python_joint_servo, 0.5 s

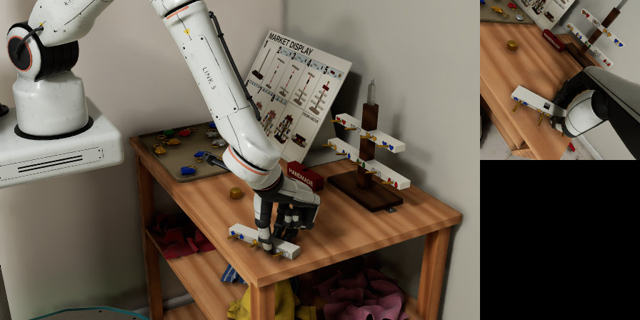R joints 61 47 103 -109 -55 66, 421 -366 26, -4 8 -100, 92 40 0, 24, tips 20 44 176, 34 89 178, 9 89 177, -14 58 83, -30 58 75. Torso joints 567. Camera -146 -1335 726, 41 81 -42, 89 -45 -1
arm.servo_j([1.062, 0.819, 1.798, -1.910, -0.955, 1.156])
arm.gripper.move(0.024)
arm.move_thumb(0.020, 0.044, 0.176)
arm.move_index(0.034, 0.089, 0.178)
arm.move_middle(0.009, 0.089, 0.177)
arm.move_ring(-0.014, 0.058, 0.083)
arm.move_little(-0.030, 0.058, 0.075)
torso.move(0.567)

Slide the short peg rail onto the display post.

arm.servo_j([0.990, 0.687, 1.794, -1.922, -0.991, 1.417])
arm.gripper.move(0.009)
arm.move_thumb(0.024, 0.069, 0.168)
arm.move_index(0.032, 0.074, 0.173)
arm.move_middle(0.008, 0.078, 0.173)
arm.move_ring(-0.014, 0.060, 0.079)
arm.move_little(-0.030, 0.059, 0.072)
